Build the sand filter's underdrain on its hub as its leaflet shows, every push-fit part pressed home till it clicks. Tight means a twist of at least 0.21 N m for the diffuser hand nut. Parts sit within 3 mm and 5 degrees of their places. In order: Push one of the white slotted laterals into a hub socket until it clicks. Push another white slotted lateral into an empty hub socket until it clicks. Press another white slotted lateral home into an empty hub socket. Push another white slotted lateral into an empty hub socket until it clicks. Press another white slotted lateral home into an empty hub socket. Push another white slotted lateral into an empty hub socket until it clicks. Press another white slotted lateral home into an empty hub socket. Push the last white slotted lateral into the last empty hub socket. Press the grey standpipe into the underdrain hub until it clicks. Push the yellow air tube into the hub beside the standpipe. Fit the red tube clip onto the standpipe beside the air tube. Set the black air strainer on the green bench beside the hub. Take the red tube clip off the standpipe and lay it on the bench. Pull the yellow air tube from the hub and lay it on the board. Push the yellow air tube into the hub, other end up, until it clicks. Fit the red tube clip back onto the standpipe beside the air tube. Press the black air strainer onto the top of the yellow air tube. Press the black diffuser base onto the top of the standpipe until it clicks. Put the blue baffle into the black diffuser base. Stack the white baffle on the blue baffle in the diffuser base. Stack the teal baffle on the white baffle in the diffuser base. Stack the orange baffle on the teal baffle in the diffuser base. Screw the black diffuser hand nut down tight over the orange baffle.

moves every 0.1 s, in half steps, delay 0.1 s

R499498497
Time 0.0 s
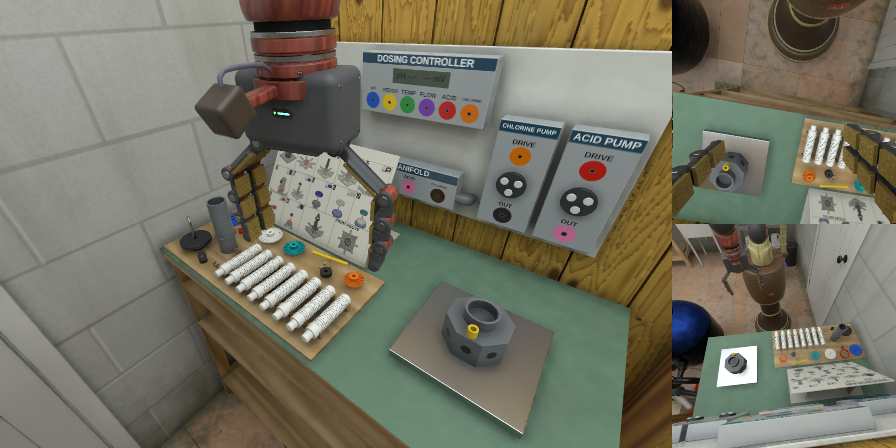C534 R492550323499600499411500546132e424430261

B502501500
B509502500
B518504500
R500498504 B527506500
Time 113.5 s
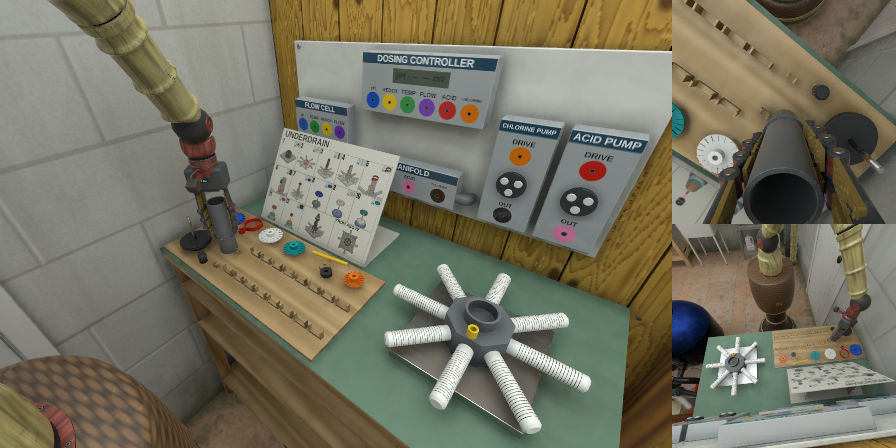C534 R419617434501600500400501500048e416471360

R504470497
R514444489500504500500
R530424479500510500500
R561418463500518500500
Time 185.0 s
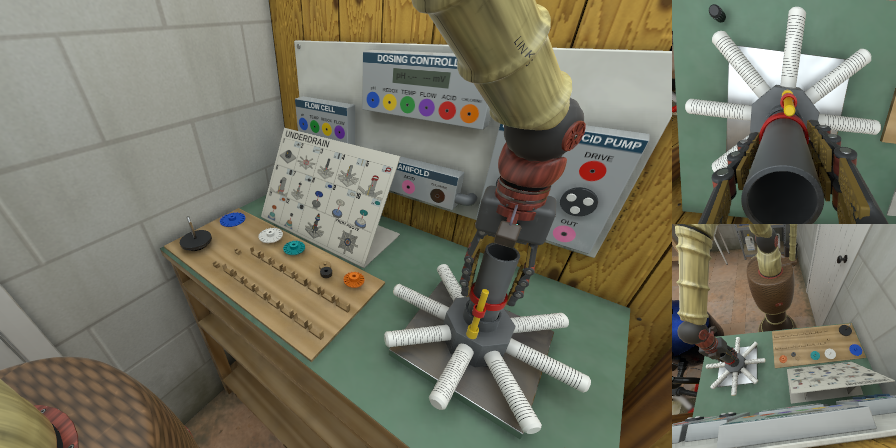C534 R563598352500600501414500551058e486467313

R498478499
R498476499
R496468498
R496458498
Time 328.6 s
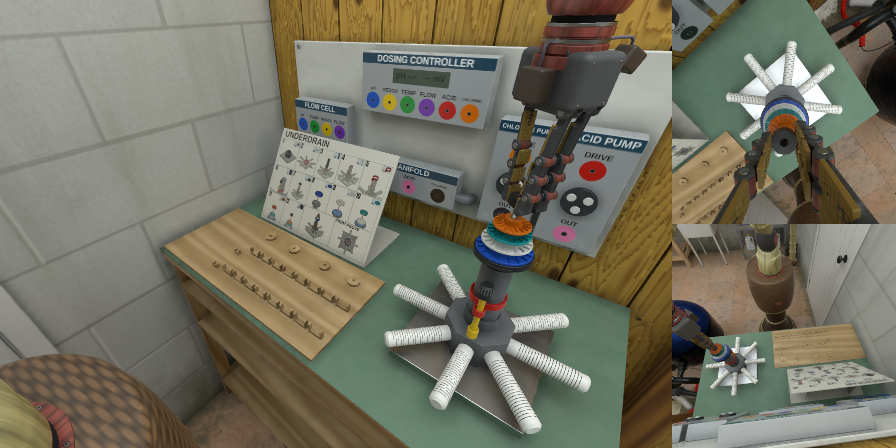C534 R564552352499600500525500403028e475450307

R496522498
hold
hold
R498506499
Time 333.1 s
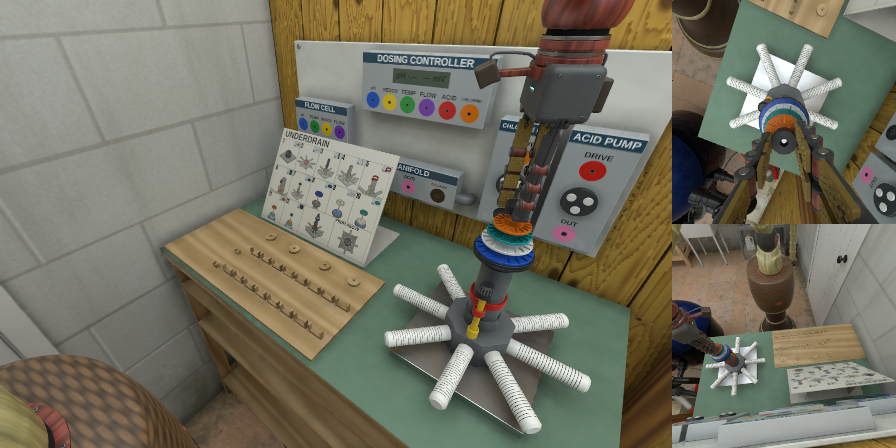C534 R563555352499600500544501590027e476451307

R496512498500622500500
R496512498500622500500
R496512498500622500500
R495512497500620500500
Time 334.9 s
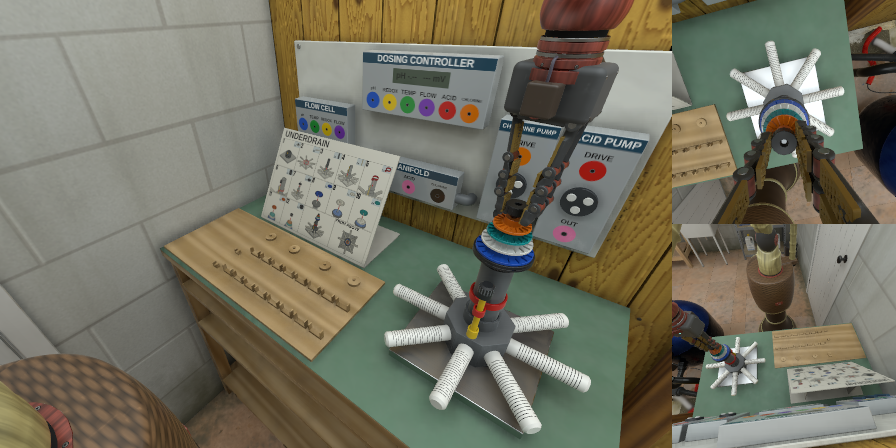C534 R563556352499600500564501423034e475450307

hold
hold
R494494499500476500500
R497492501500432500500
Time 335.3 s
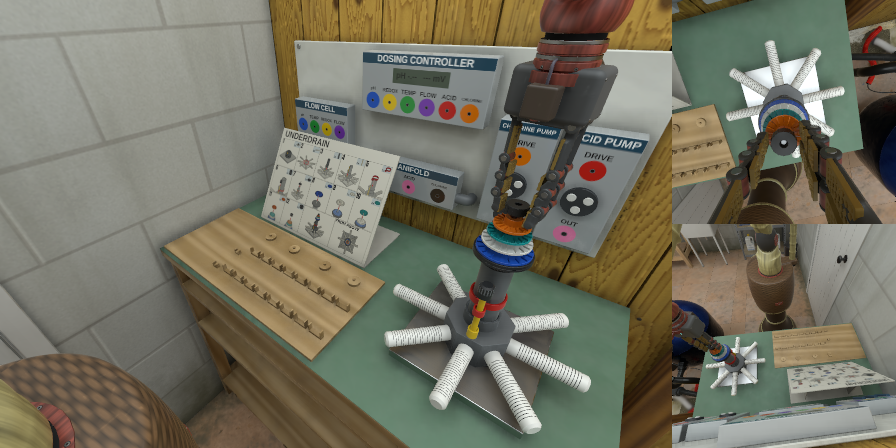C534 R563556352499600500568501426039e475450307

R499490502500396500500
R498492499500382500500
R496496498500380500500
R496498498500380500500
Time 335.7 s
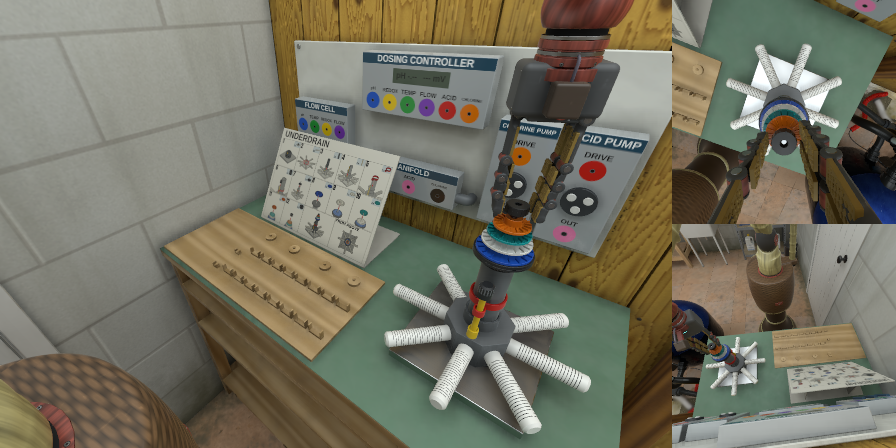C534 R563555352499600500600501494039e475450307

R496496498502380501500
R496496498502382501500
R499496497500382500500
R498496499501380498500
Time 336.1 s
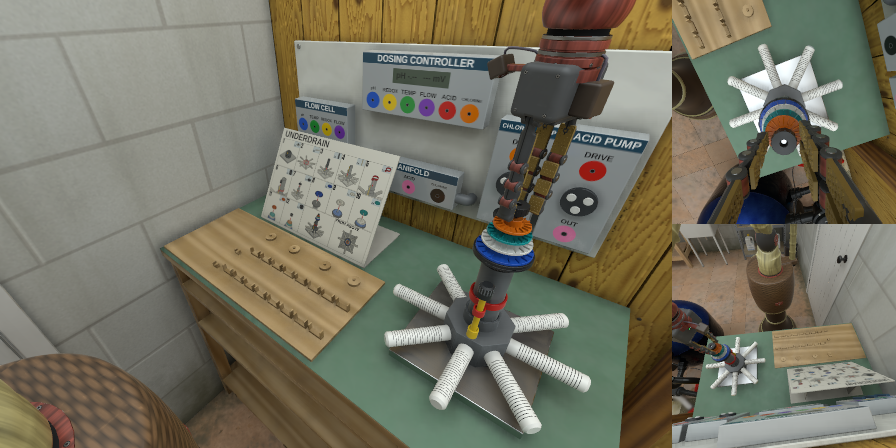C534 R563555352498600500572501569039e475450307

R496496498501380498500
R496496498500380500500
R496496498500380500500
R498496499500380500500
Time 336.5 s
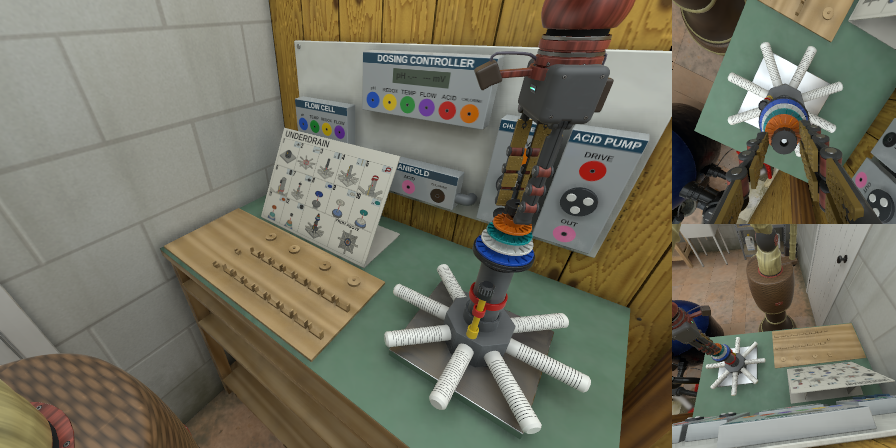C534 R563555352499600500496500600039e475450307

R498498499500382500500
R496496498500382500500
R496496500500380500500
R496496500501380498500
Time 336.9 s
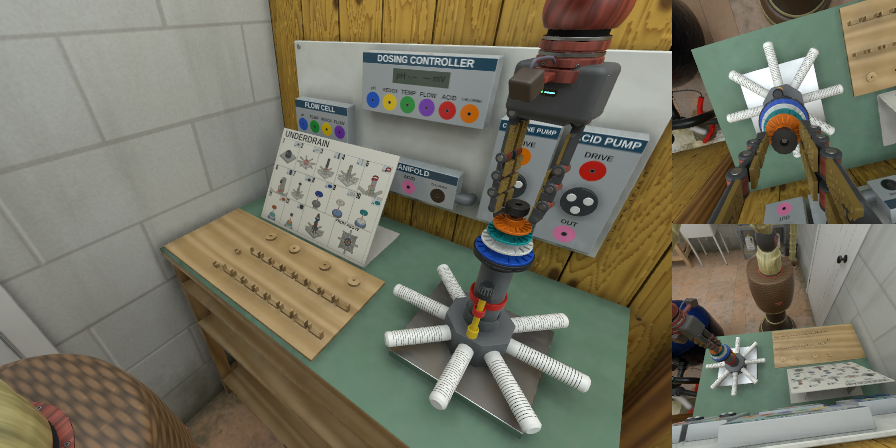C534 R563555352498600500424499565039e475450307

R497496501502380501500
R498496499502382501500
R498496499500382500500
R496498498501380498500
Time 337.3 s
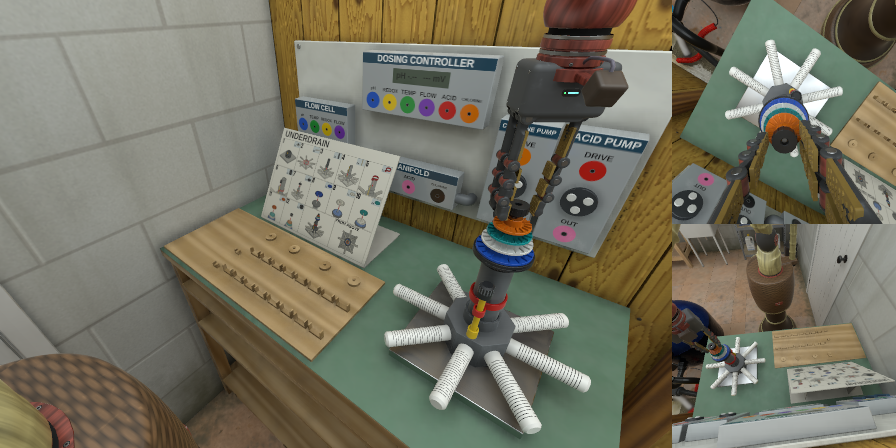C534 R563555352498600500401498487039e476451307

R496496500501380498500
R496496498501380498500
R496496498500380500500
R496496498500380500500
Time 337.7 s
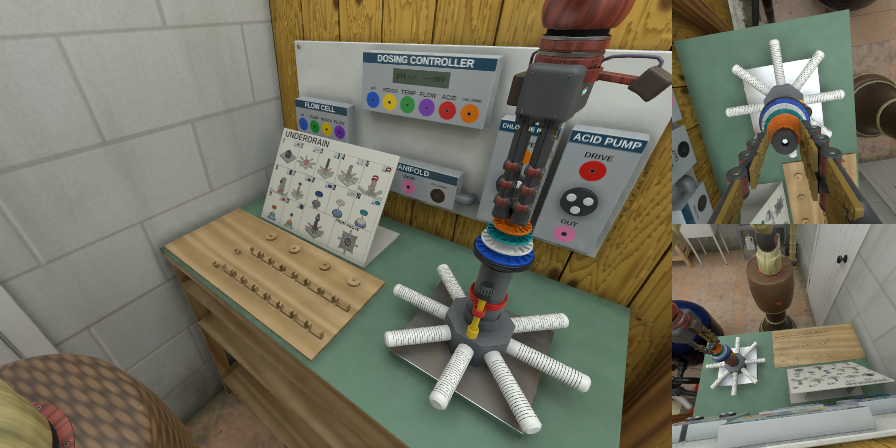C534 R563555352499600500443499418039e475450307

R496496500500382500500
R496496500501382498500
R496496498502406501500
R496496498502450501500
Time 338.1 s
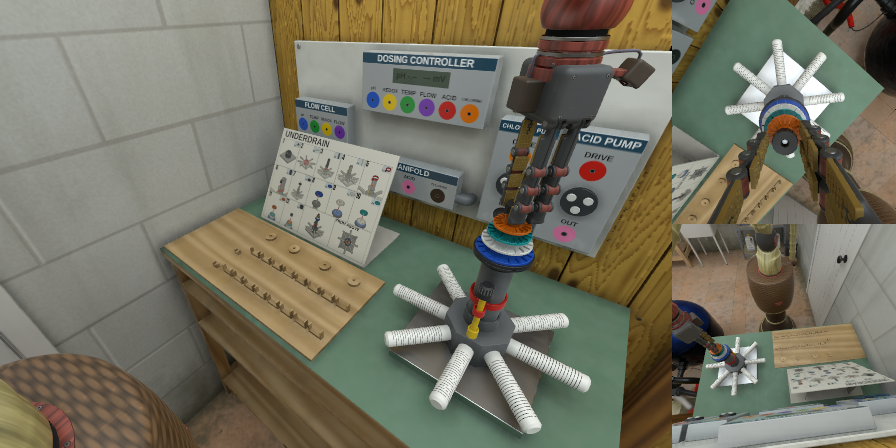C534 R563555352499600500518500402039e475450307

R496496498500484500500
hold
hold
hold
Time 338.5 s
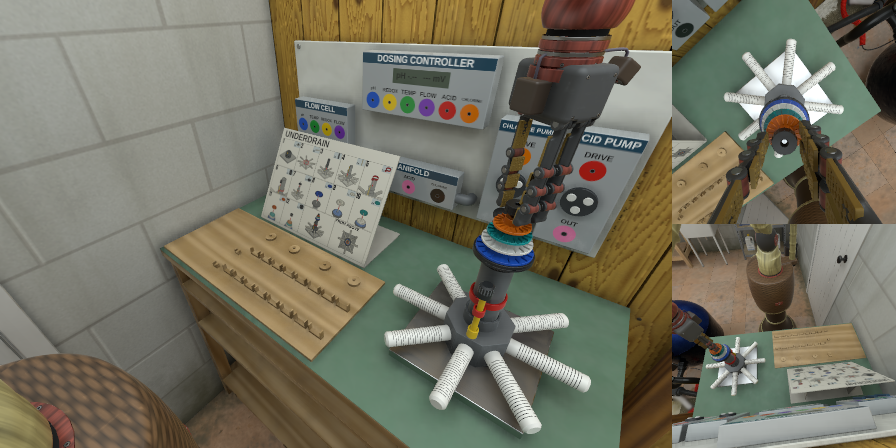C534 R563555352499600500525500403039e475450307

hold
hold
R496494498
hold
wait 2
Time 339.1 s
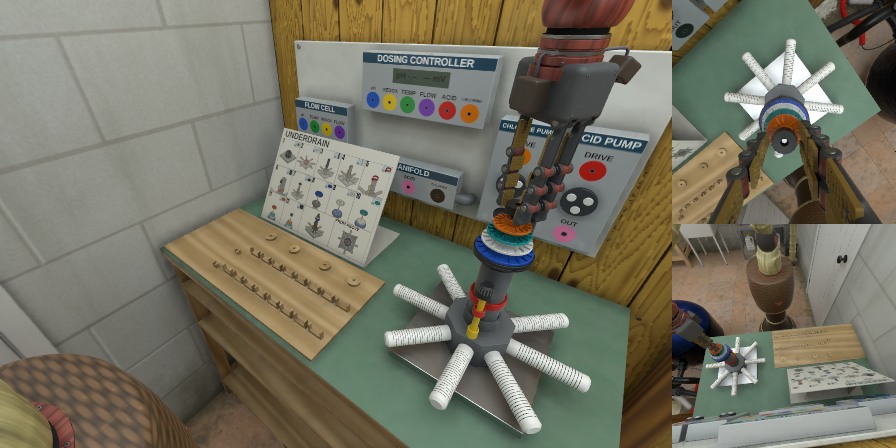C534 R563555352498600500524500403039e475450307

R496496498500500500482
hold
hold
hold
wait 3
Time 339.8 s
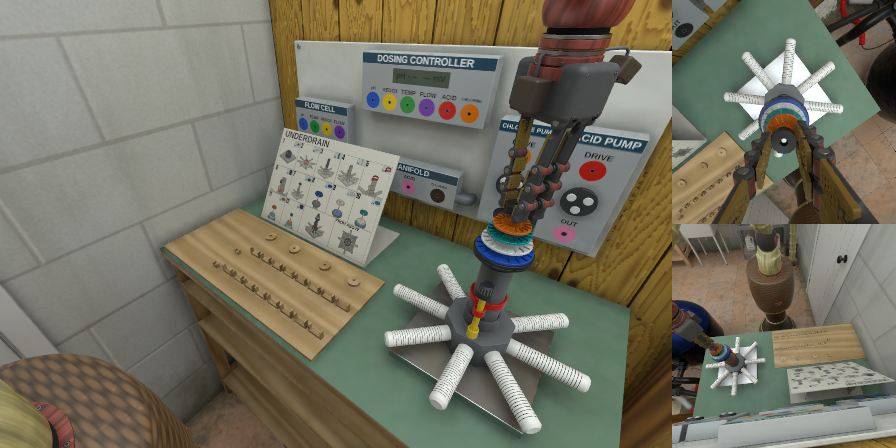C534 R563555352498600500524500403029e475450307

hold
R496496500500500500491
hold
R496498498
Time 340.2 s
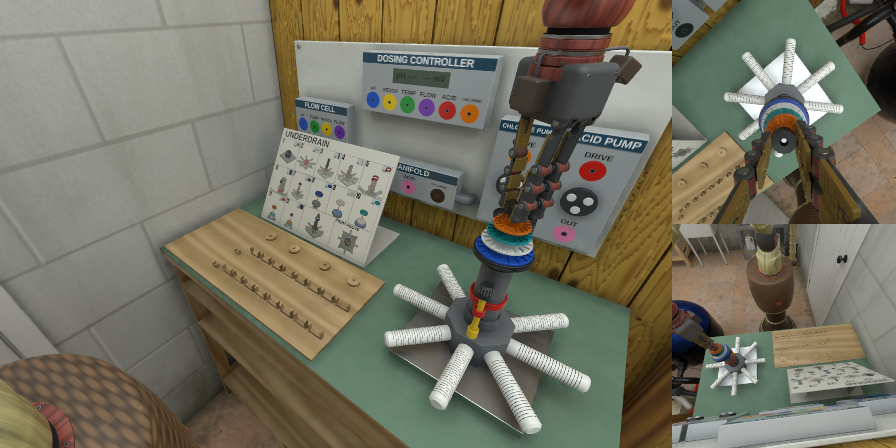C534 R563555352498600500524500403028e475450307

R496504498
R496512498500508500500
R496512498500546500500
R496512498500590500500
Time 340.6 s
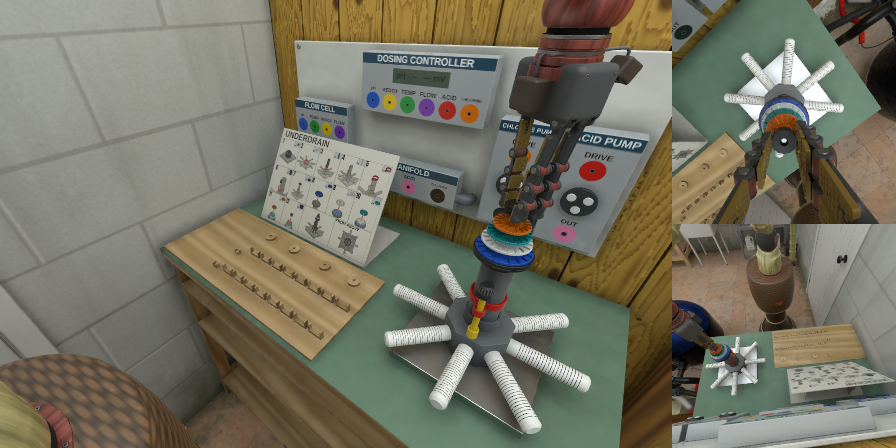C534 R563555352499600500513500401028e476450307

R496514498500616500500
R496514498500620500500
R496514498500620500500
R496514498500620500500
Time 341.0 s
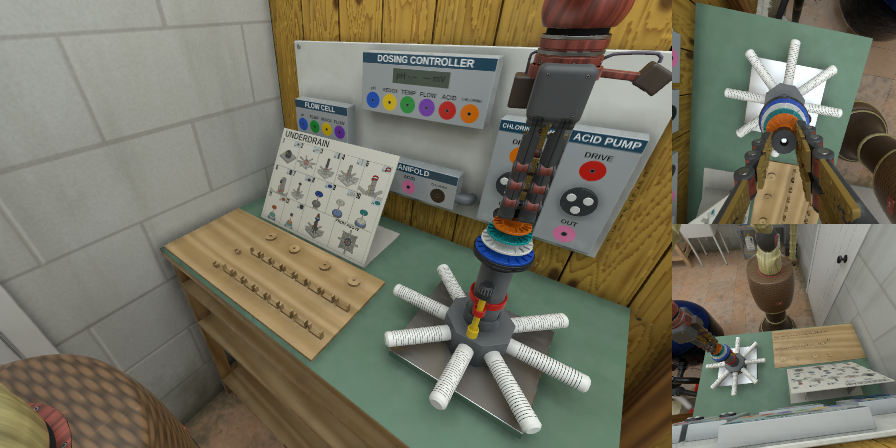C534 R563555352499600500438499422028e476450307

R496512498499622502500
R495512497499622502500
R495512497499622502500
R495512497499620502500
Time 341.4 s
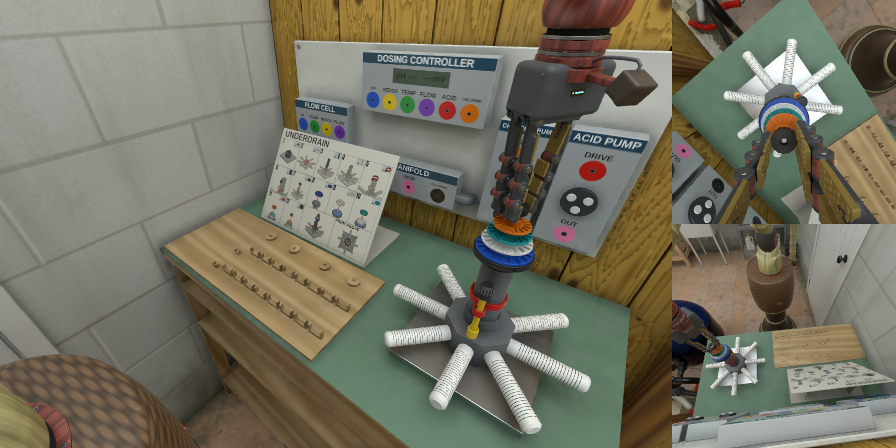C534 R563555352499600500400499494028e475450307

R495512497499620502500
R495512497499620502500
R495512497499622502500
R495512497499622502500
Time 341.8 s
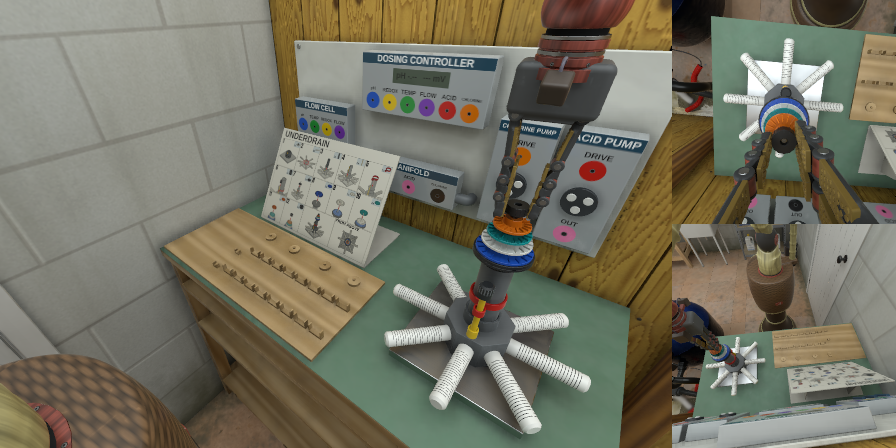C534 R563555352499600500428499570028e475450307

R495514497499622502500
R495514497499620502500
R495514497499620502500
R495514497499620502500
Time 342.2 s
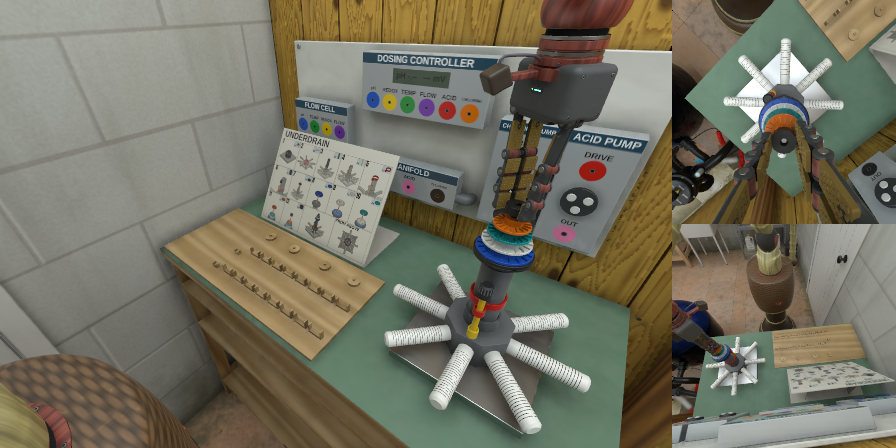C534 R563555352499600500503500600028e476450307

R493512496499622502500
R494512499501622503500
R494512499501622503500
R494512499500620500500
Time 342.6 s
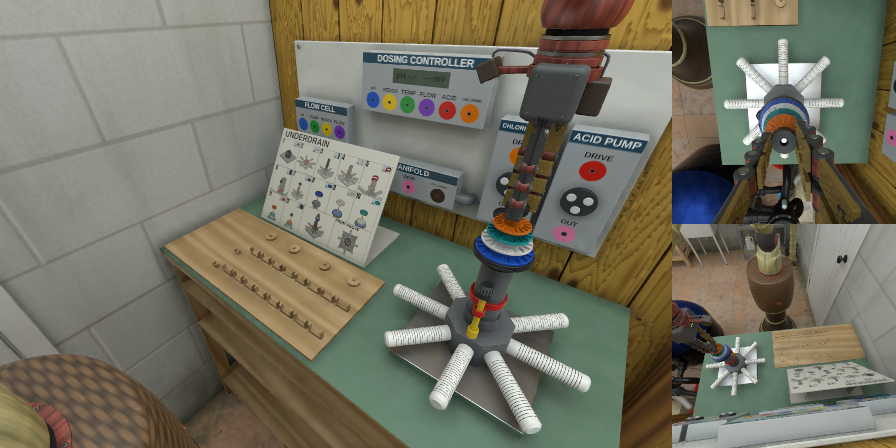C534 R563555352499600500577501564028e476451307

R494512499500620500500
R494512499500622500500
R494512499499622502500
R494512499499620502500
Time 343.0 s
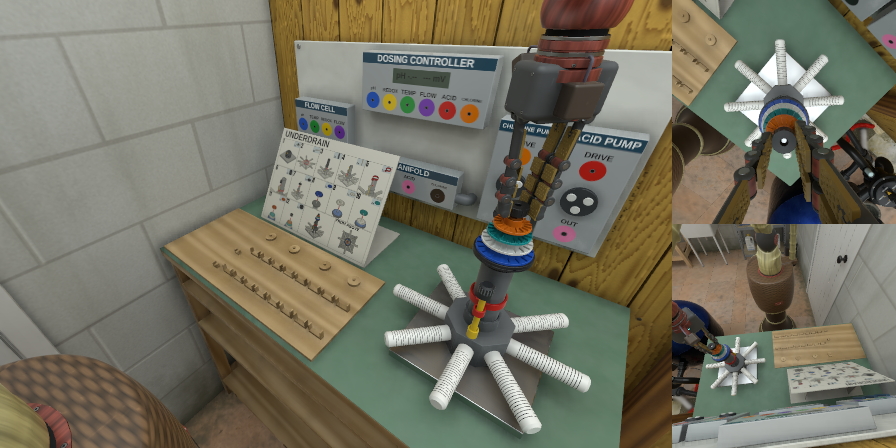C534 R563555352499600500599501486028e475450307

R494512499500620500500
R494512499500614500500
R496508500500576500500
R496504500
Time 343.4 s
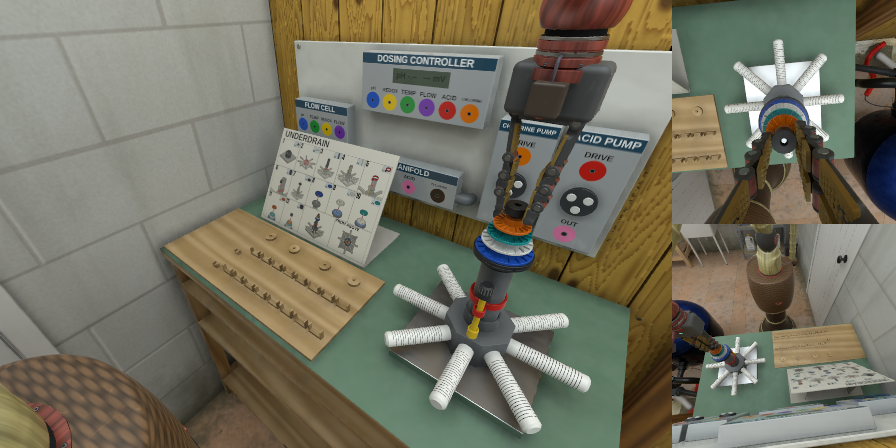C534 R563555352499600500566500424028e475450307

hold
R496504500502502501500
hold
hold
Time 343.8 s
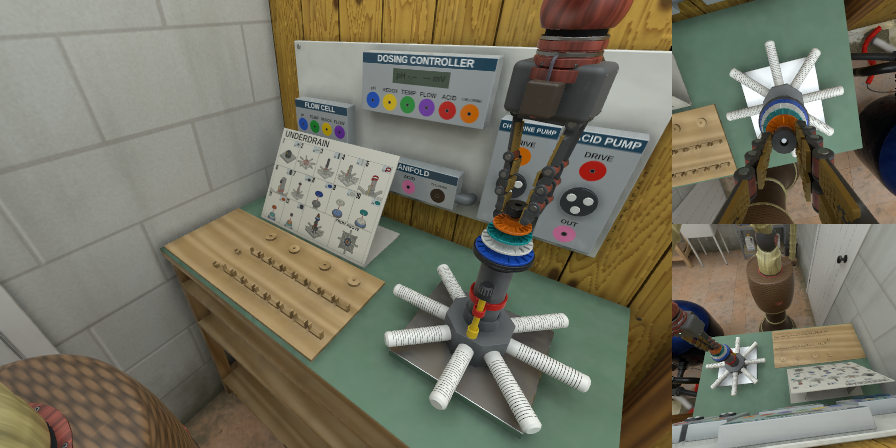C534 R563555352499600500563500423028e475450307

R496504500500500500510
hold
hold
hold
hold
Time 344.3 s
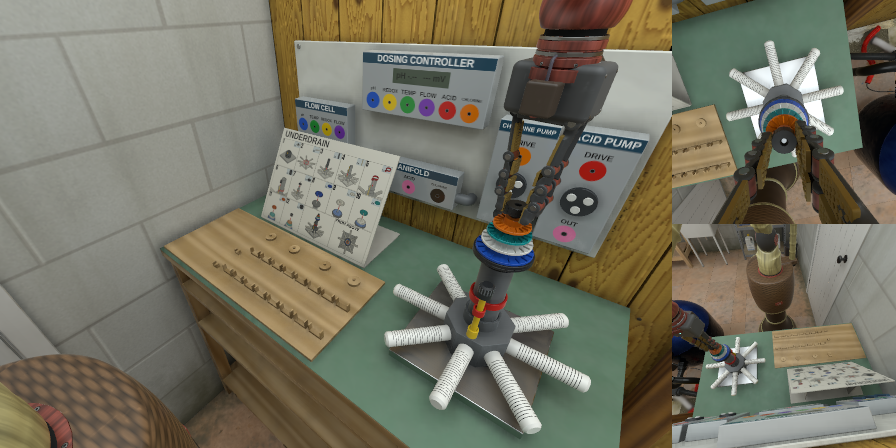C534 R563555352499600500563500422030e475450307

hold
R496492496502492501500
R496490496502454501500
R497490496500410500500
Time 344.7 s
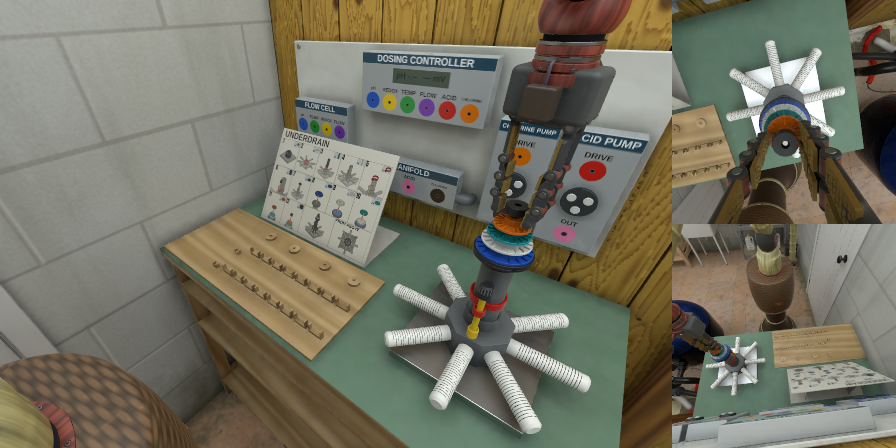C534 R563556352498600500567501425038e475450307

R498492499500386500500
R497494501500382500500
R496496500501380498500
R496496498501380498500
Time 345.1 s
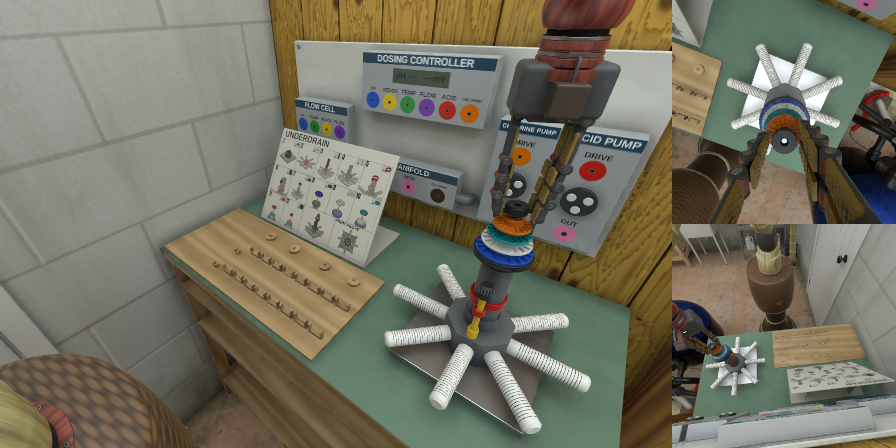C534 R563555352498600500600502493038e475450307

R495496497500380500500
R496496498500380500500
R498498499500380500500
R498496499502382501500
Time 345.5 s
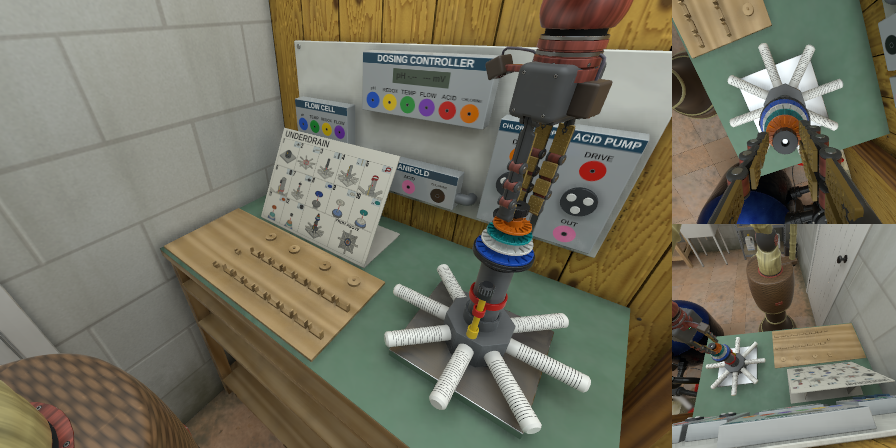C534 R563555352499600500571501570038e475450307

R496496498500382500500
R496496498500380500500
R496496498500380500500
R498496499500380500500
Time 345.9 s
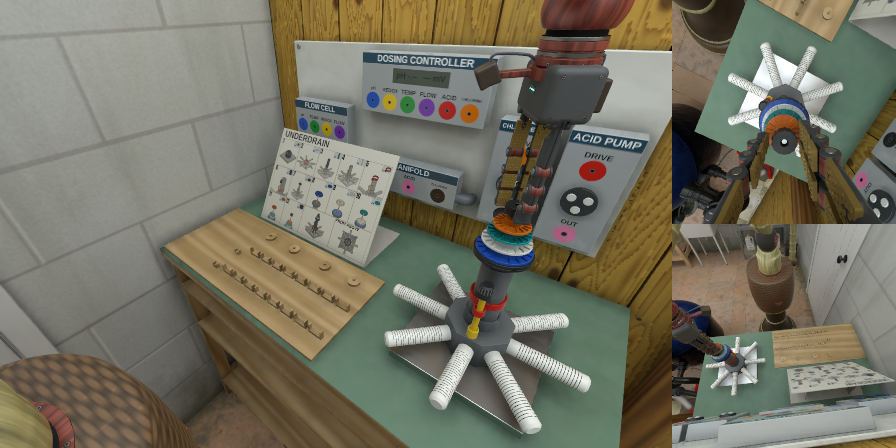C534 R563555352499600500496500600038e475450307

R498496499501380498500
R498498499500380500500
R496496498500382500500
R496496498500382500500
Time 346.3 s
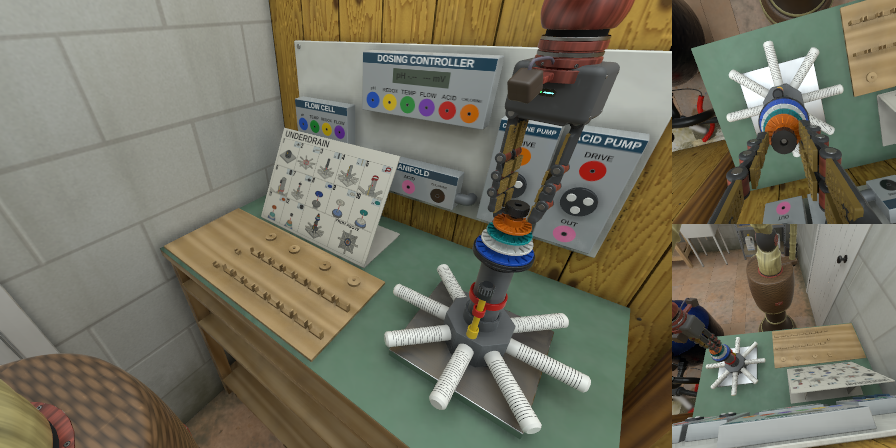C534 R563555352499600499423499564038e475450307

R496496500502380501500
R496496500502380501500
R498496499501380498500
R498496499501382498500
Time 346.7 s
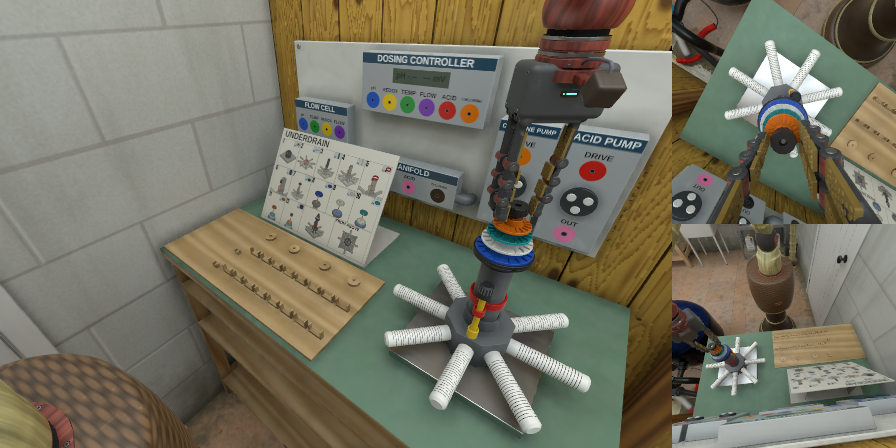C534 R563555352498600500401498487038e475450307

R496496500500382500500
R496496500500380500500
R496496498501380498500
R496496498501380498500
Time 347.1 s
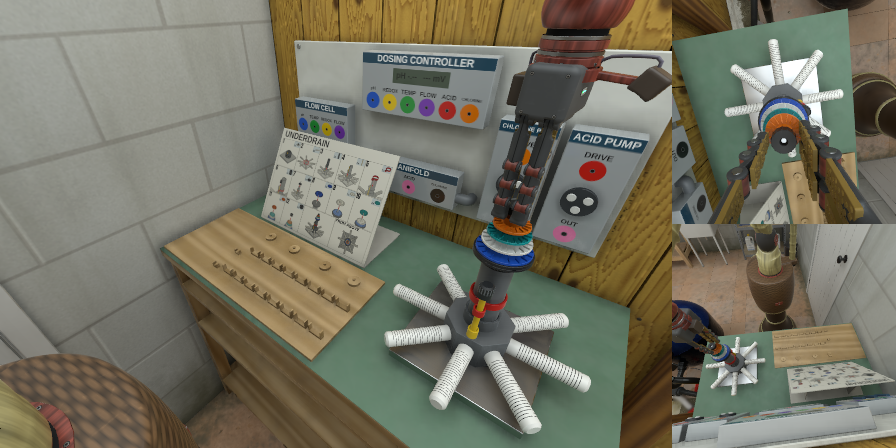C534 R563555352498600500443499418038e475450307

R496496498500380500500
R496496500500388500500
R496498500502428501500
R496496498500470500500
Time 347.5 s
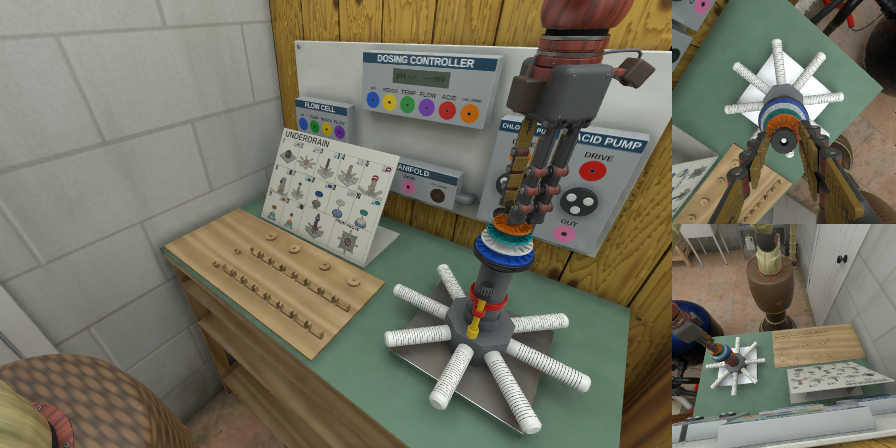C534 R563555352499600500519500402038e475450307

hold
hold
hold
R497496501500500500482
